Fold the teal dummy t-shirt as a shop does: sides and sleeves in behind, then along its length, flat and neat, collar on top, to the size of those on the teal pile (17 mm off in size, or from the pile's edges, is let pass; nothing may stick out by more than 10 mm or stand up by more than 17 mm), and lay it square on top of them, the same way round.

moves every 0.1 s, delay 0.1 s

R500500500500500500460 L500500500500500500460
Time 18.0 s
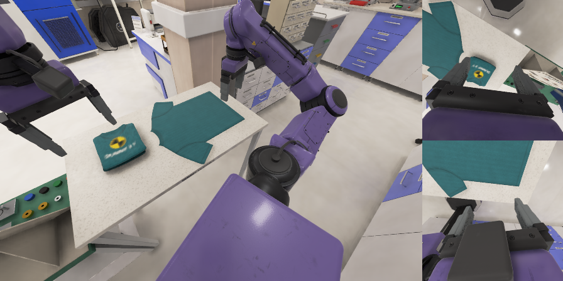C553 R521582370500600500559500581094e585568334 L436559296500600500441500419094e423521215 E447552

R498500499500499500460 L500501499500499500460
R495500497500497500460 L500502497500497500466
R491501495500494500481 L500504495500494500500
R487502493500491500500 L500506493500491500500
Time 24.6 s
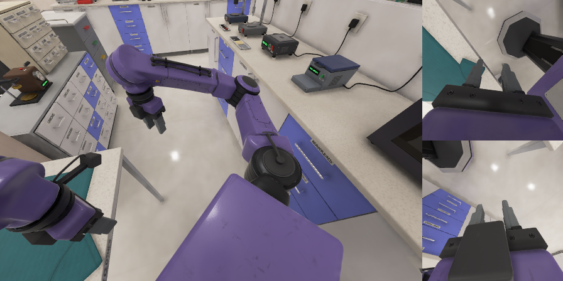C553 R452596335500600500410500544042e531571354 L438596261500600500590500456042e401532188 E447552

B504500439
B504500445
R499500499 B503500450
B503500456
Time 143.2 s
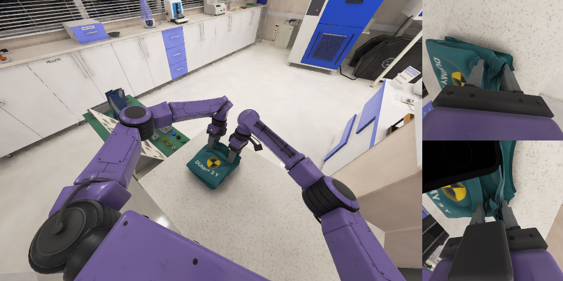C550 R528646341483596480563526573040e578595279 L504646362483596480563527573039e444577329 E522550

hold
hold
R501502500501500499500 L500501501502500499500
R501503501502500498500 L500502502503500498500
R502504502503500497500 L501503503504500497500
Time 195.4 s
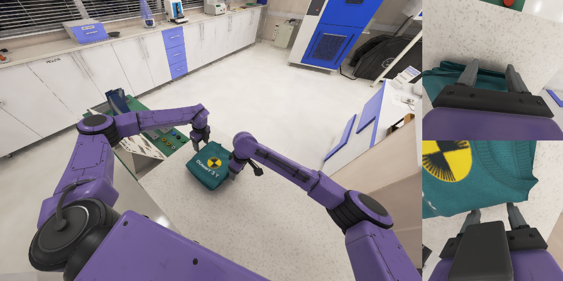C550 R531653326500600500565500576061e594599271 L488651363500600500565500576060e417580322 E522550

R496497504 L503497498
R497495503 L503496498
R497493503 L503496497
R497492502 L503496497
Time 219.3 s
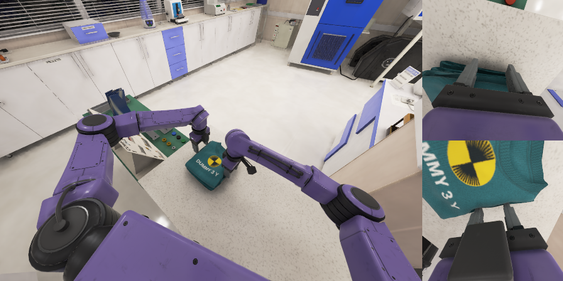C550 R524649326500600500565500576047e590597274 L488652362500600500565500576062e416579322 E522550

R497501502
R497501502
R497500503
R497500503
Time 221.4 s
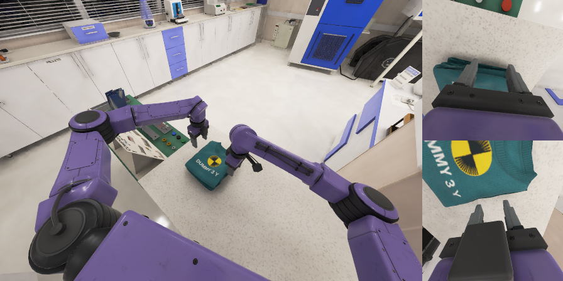C550 R527640325499600501565500576047e594592273 L487641364500600500565500576062e415575322 E522550

R504480510498500501500 L508478501499500501500
R503480512 L511479500
R503480514498500501500 L513479500498500502500
R503480515499500501500 L514480499
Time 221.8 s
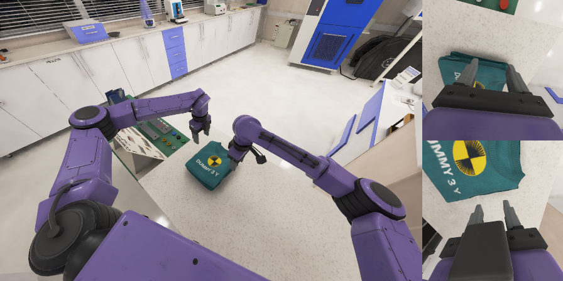C550 R529633328498600499565502576047e593587275 L490633364499600499565502576062e418571323 E522550

R502481515499500501500e491492506 L514480499
R501481515499500501500 L514481498499500501500
R500482515499500501500 L514481497
R499482515 L515482497499500501500
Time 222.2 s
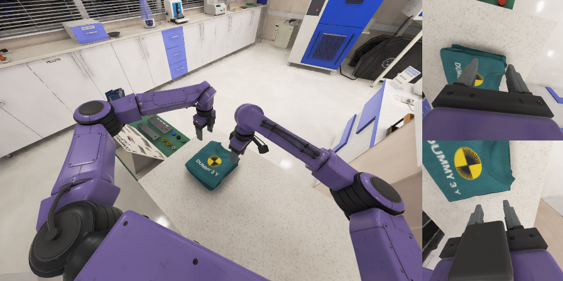C550 R529627333497600497565504576047e590584277 L495627364498600497565504576062e423568324 E522550

R498484514 L514484497499500501500
R497486512500500501500 L512486498
R498490509 L509489498
R498492507 L507492498
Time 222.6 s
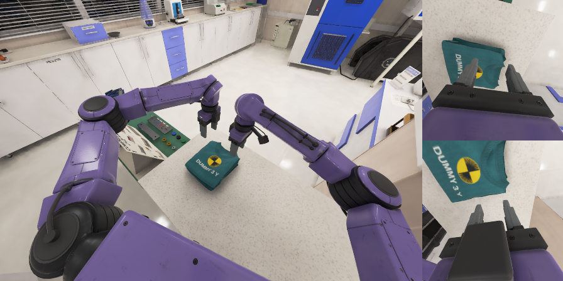C550 R528622338496600497565505576047e587580279 L499622363497600496565505576062e427566325 E522550

R499495504500500500500
L502498499
hold
hold
R497501497500500500516 L498500497
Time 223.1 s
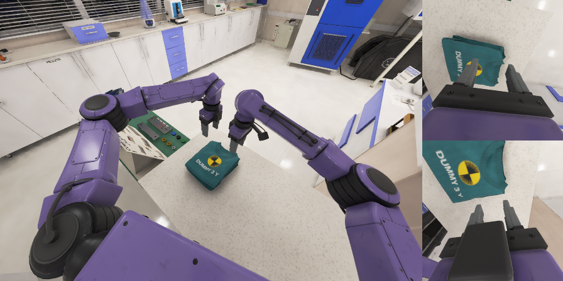C550 R528620339496600496565505576047e586579279 L500620363497600496565505576062e428565326 E522550

R495501494 L496500494
R491502490e500503500 L492501490
R488502488501500499500e501503499 L489502486
R484504485e499504500 L487505482
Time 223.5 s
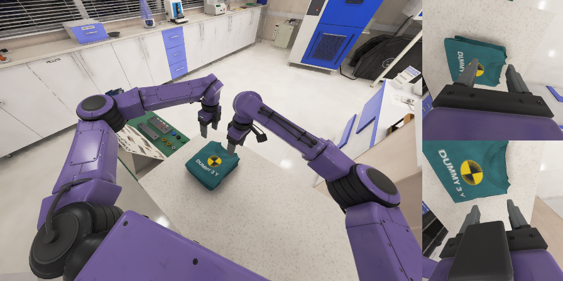C550 R526621336496600497565505576063e586580279 L498621360497600497565505576062e424565325 E522550

R482506482e498503501 L485507480501500499500
R481508481500500499500e498505500 L484508480
R482510482e498505500 L484509480
R483511483501500499500 L485511480
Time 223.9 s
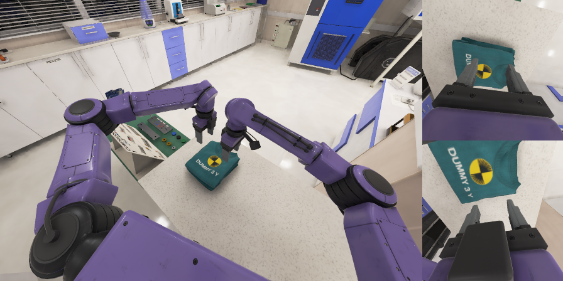C550 R520624330498600498565503576063e585581279 L493623353498600498565503576062e417567322 E522550

R484512484 L486512481500501500500
R484513485501500499500 L487513482
R485514486 L488514482501501499500
R486517486501500499500 L488517483
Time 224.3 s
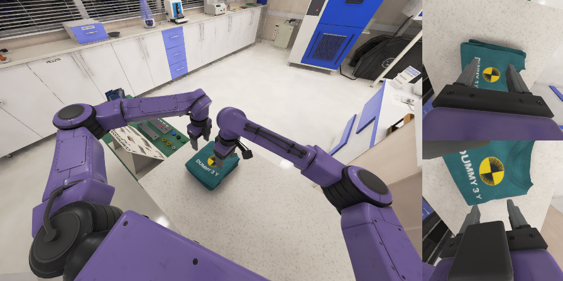C550 R514628325499600499565502576063e584583279 L488628347498600498565502576062e410569319 E522550

R487519487e495513500 L488519483
R488522488e496515499 L490521485500500499500
R490524490e495516499 L492523487
R493525493501500499500e496516498 L494524492
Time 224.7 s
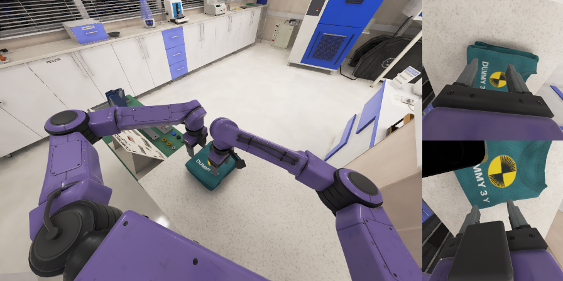C550 R510635321500600499565501576063e583587279 L485635342500600499565501576062e406572316 E522550

R496524496 L496525495
R498523498 L498523498
R500520500 L499520499
R500516500 L500516500501500500500
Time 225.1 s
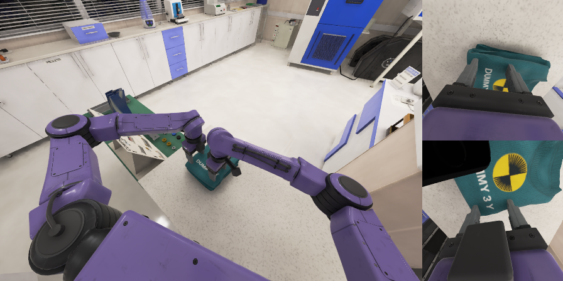C550 R509643320501600500565500576063e582592279 L484643340500600499566501576062e405575316 E522550

R500512500 L500512500
L500507499
L500503499
hold
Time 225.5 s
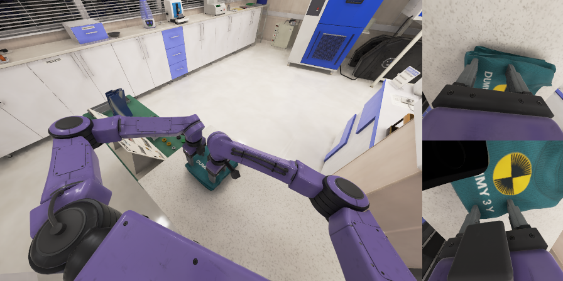C550 R509646320500600500565500576063e582593278 L484646340500600500566500576062e405576316 E522550

hold
R500497500 L500497500
R500494500e501500500 L500493500
R500488500e500497501 L500488500500499500500
R501484500500500501500 L500483500
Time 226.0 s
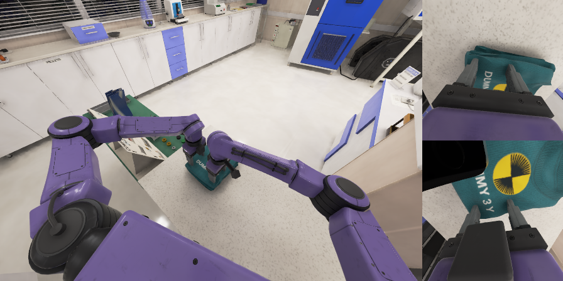C550 R509645320500600500565500576063e582593278 L484644340500600500565500576062e405575316 E522550

R501478500 L501479500
R501476500499500501500 L501476501
R502473501 L502474503
R504473503e502485502 L504473505499500500500
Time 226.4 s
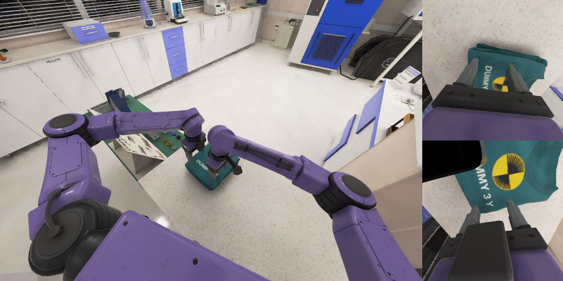C550 R509637320499600500565501576063e583588279 L484637341500600500565500576062e405573315 E522550

R507472506499500501500e502486502 L506473508
R509473507e503488501 L507474510499500501500
R510475508 L508476512499500501500
R510478509499500501500 L508477513499500501500
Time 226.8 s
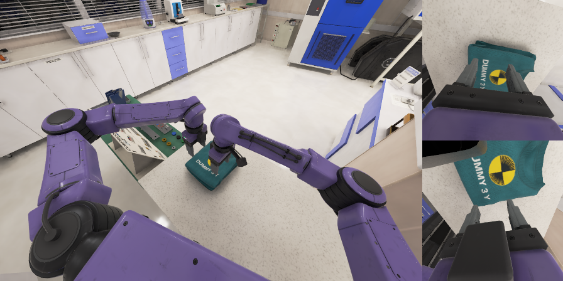C550 R512627322498600499565502576063e584583279 L486627344499600499565501576062e407569317 E522550

R511480510 L509479513499500501500
R512481511 L510480514
R514481513499500500500 L512482515499500501500
R516482514499499501500 L513483517
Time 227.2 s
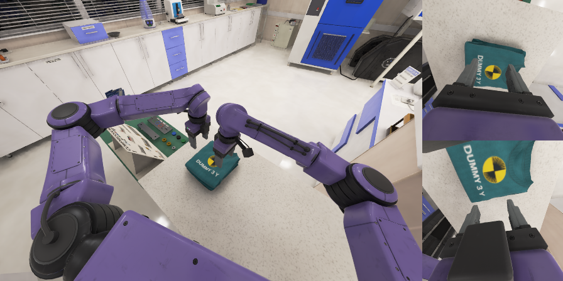C550 R516621326498600498565503576063e585579279 L489621349498600497565503576062e412566319 E522550

R517483516499500501500e501493500 L514483518499500501500e520495509
R517485517499500501500e501494500 L514485519
R517488516e501495500 L514487518
R515490515499500500500e500495500 L512490517
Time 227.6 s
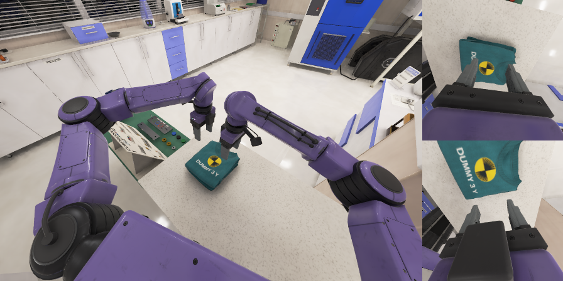C550 R521615331497600497565505576063e586576279 L494615355497600496565505576062e419564322 E522550

R512493512e499498500 L510492513500500501500
R509495509 L508495510
R505497505500500500500
L502499502500500500500
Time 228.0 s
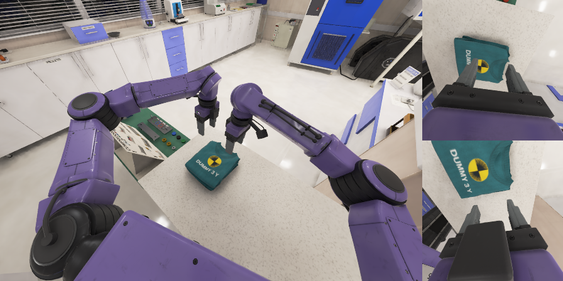C550 R525614335497600496565506576063e585576279 L497613359496600496565506576062e424563324 E522550

hold
L500499500
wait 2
R501498497500500500531 L499498499500500500532
R502495493 L496495498
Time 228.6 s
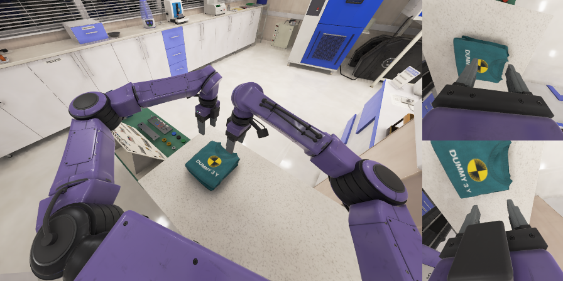C550 R525613335496600496565506576063e585575279 L497613359497600496565505576062e424562324 E522550

R504491487 L493491496
R505487482 L490487495
R506484477 L487485493
R506483474 L485483492
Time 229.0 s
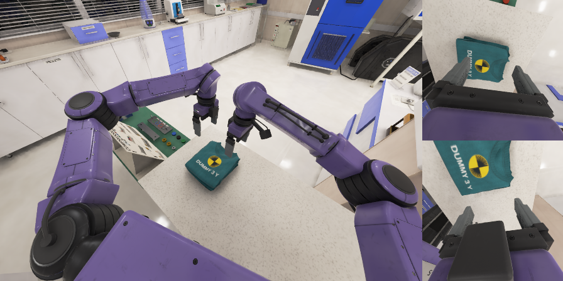C550 R526611332496600496565505576094e589574278 L495611358497600496565505576094e422561323 E522550

R506484472e519490490 L484483492
R506484471e519490489 L483484492
R506485470e518490489 L482486492500500500500
R506486470e518488488 L482487491
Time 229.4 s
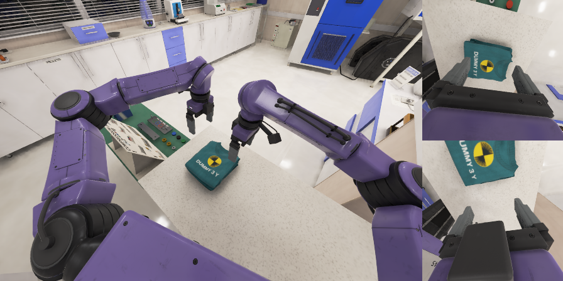C550 R528604321496600497565505576094e597568274 L489604355497600496565505576094e416559320 E522550

R506488469e517489488 L481488491
R505489468e518491487 L480489490
R505489468 L480489490
R505489468 L480489490
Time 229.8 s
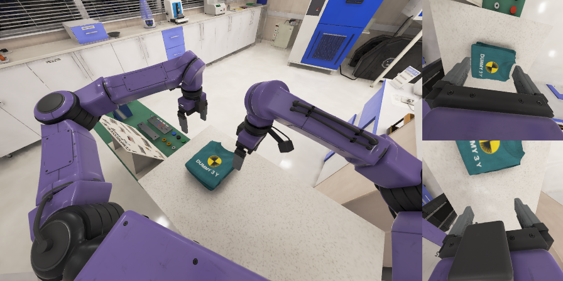C550 R530600311496600497565505576094e603565270 L483600352497600496565505576094e409558316 E522550

R505490467 L479490490
R504491467 L479491489
R504493469e512493488 L480493490
R503494472 L482495490
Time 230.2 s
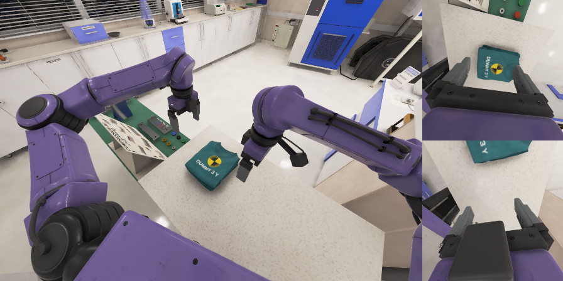C550 R532597300496600496565505576094e608561265 L475597348497600496565505576094e403558312 E522550

R503496478 L485496493
R502497484 L489497495
R501498491
hold
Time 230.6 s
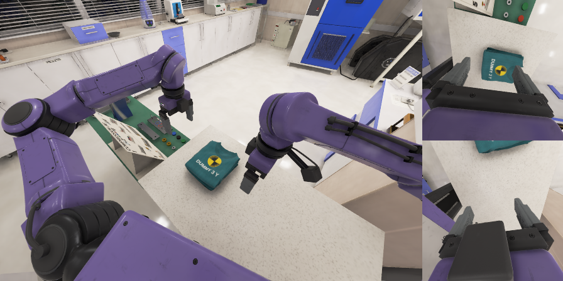C550 R533596293496600496565505576094e610560263 L471596346497600496565505576094e400559309 E522550

R500500498500500500500
L500500500
hold
hold
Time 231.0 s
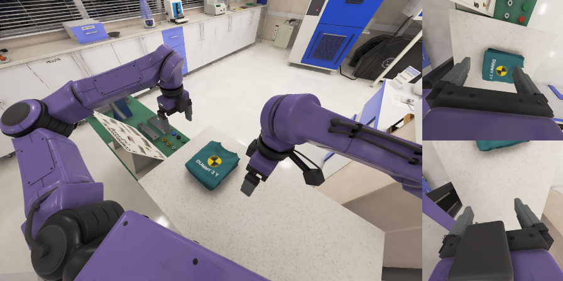C550 R533596292496600496565505576094e610560262 L470596346497600496565505576094e400559309 E522550

hold
hold
hold
hold
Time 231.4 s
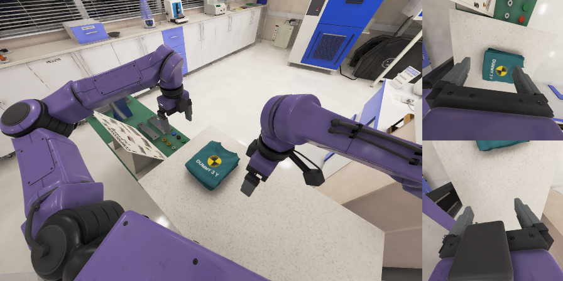C550 R533596292496600496565505576094e610560262 L470596346497600496565505576094e400559309 E522550

hold
hold
hold
hold
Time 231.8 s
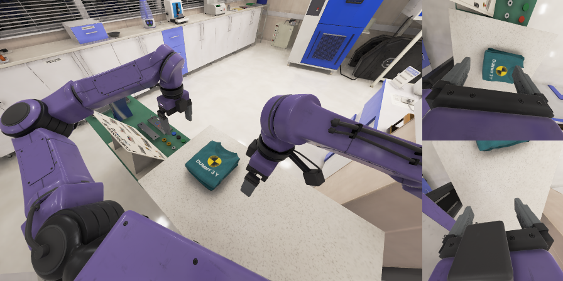C550 R533596292496600496565505576094e610560262 L470596346497600496565505576094e400559309 E522550

done
